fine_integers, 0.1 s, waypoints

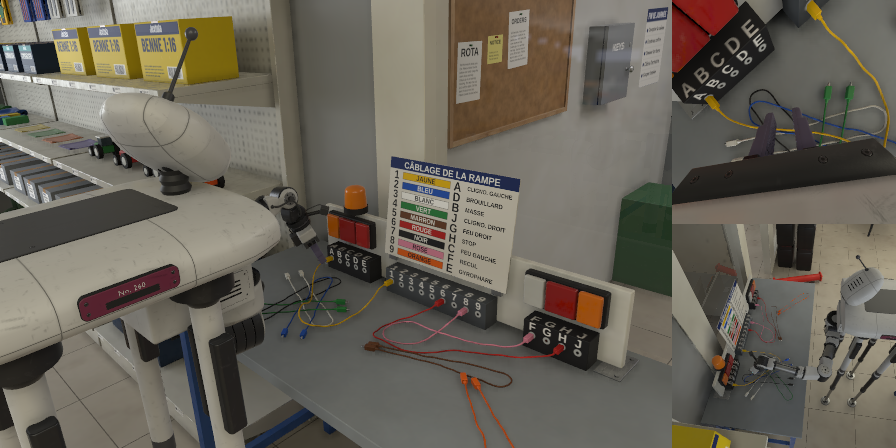R 750 312 120, 38 -19 -91, -47 -88 -1, 24. Base. Camera -255 -865 800, 63 69 -35, 72 -69 -6
74994,31225,12006,28829,-7305,6454,2391,0,0,0

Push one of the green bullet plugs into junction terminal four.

69666,23429,11318,26480,-12037,5787,2691,-9,-1,-1
